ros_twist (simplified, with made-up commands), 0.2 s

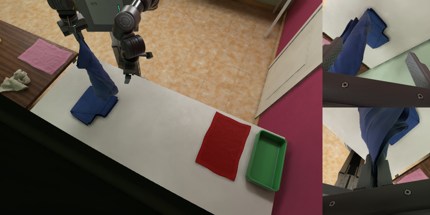R 471 -64 643, 0 0 -100, 54 -84 0, 6. L 605 157 586, -21 -28 -94, 98 2 -22, 106. Base. Camera 1158 307 1272, -45 2 -89, 2 100 1

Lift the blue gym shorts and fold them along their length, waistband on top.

right_twist: {linear: {x: 0.000, y: 0.000, z: 0.000}, angular: {x: 0.00, y: 0.00, z: 0.00}}
right_gripper: {position: 0.005}
left_twist: {linear: {x: 0.000, y: 0.000, z: 0.000}, angular: {x: 0.00, y: 0.00, z: 0.00}}
left_gripper: {position: 0.106}
cmd_vel: {linear: {x: 0.000, y: 0.000}, angular: {z: 0.00}}
